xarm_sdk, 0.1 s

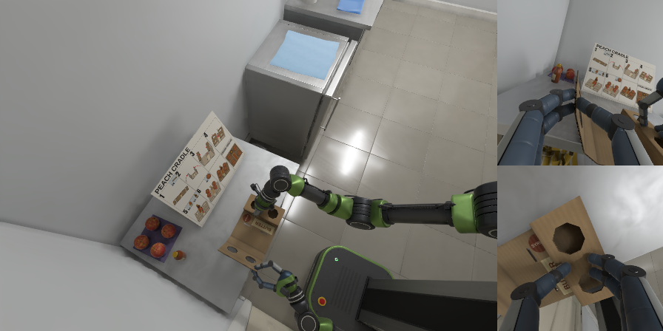R 652 -56 56, 1 0 -100, -34 -94 0, 25, tips 0 -22 146, 12 20 147, -12 20 147. L 571 171 100, 100 1 1, 1 -97 24, 0, tips 0 1 141, 12 -13 145, -12 -12 145. Base. Camera 551 192 1036, 24 -37 -90, -88 -47 -4
right.set_servo_cartesian([652.2, -55.5, 55.5, -179.9, -0.3, -19.9])
right.set_gripper_position(166)
right.move_thumb(0.0, -21.9, 145.7)
right.move_index(11.5, 19.8, 146.7)
right.move_middle(-11.5, 19.8, 146.7)
left.set_servo_cartesian([570.6, 170.8, 99.6, 88.7, -76.2, 91.9])
left.set_gripper_position(0)
left.move_thumb(0.0, 1.1, 141.4)
left.move_index(11.5, -13.4, 145.4)
left.move_middle(-11.5, -12.4, 144.9)
base.move(0.0, 0.0, 0.0)

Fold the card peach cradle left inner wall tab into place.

right.set_servo_cartesian([651.4, -56.1, 46.5, -179.9, -0.1, -19.7])
right.set_gripper_position(204)
right.move_thumb(0.0, -24.3, 146.4)
right.move_index(11.5, 22.9, 148.4)
right.move_middle(-11.5, 23.9, 148.5)
left.set_servo_cartesian([571.6, 153.1, 104.3, -88.0, -81.6, 268.6])
left.move_thumb(0.0, -17.1, 129.3)
left.move_index(11.5, 6.5, 136.6)
left.move_middle(-11.5, 3.8, 137.6)
base.move(0.0, -0.1, 0.0)
